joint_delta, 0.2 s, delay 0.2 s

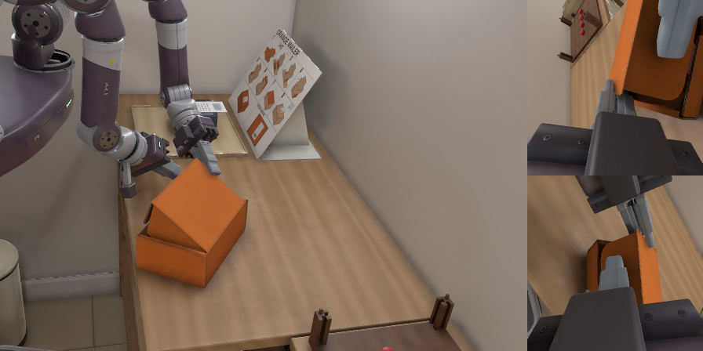R joints -24 17 60 107 -21 -55 -49, 387 31 147, 54 57 -63, 81 -13 57, 0. L joints 8 28 63 84 -66 -60 -59, 464 68 137, 51 -73 -46, -59 10 -80, 6. Torso joints 840. Base. Camera 574 -1072 788, 0 87 -49, 99 5 11

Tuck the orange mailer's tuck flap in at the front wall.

R507554510450496490495501 L518545554453530406384498 B500500500
